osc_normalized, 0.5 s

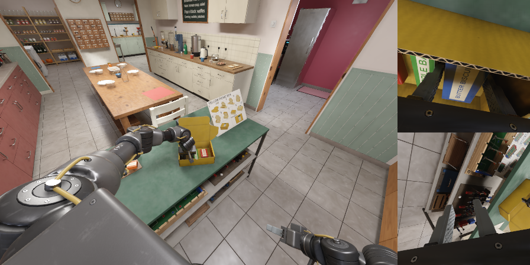R 427 -118 121, 24 60 -76, -36 79 50, 31. L 628 452 23, 29 23 -93, -63 78 0, 63. Base. Head 32 40. Camera 123 45 767, 65 41 -64, 53 -85 0

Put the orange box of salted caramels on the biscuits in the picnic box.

[0.000, 0.000, 0.000, 0.000, 0.000, 0.000, 0.45, -0.091, -0.010, 0.482, -0.186, -0.155, -0.070, -0.42, 0.000, 0.000, 0.000, 0.000, 0.000]
